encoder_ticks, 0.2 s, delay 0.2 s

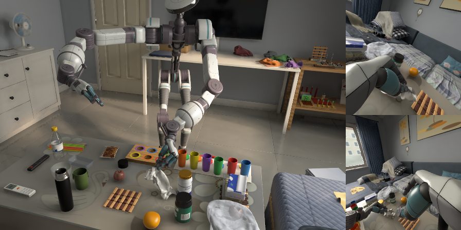R joints 123 65 -107 69 -13 43 138, 863 -449 458, 5 69 -72, 94 20 26, 27, tips 21 25 153, 22 90 154, 9 54 93. L joints 83 4 -74 51 -15 -38 148, 977 -148 142, 53 -63 -58, -77 -64 0, 0, tips 22 -49 154, 25 -67 156, 9 -56 79. Torso joints 347. Camera 2145 -167 967, -91 7 -41, 6 100 3
3450,2785,826,2833,1902,2532,3617,27,21,25,153,22,90,154,9,54,93,2988,2097,1202,2633,1876,1610,3737,0,22,-49,154,25,-67,156,9,-56,79,347

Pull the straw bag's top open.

3451,2785,826,2833,1902,2532,3618,27,21,26,153,22,90,154,9,54,92,2973,2107,1164,2672,1963,1524,3631,0,25,-85,137,31,-31,138,9,-56,79,347
